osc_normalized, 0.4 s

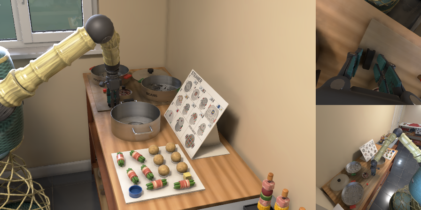R 680 -21 38, 0 0 -100, 7 100 0, 42. Base. Camera -52 -1656 927, 48 75 -45, 85 -52 3

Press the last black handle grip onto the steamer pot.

[0.001, 0.000, -0.041, 0.000, 0.000, 0.000, 0.25, 0.000, 0.000, 0.000]
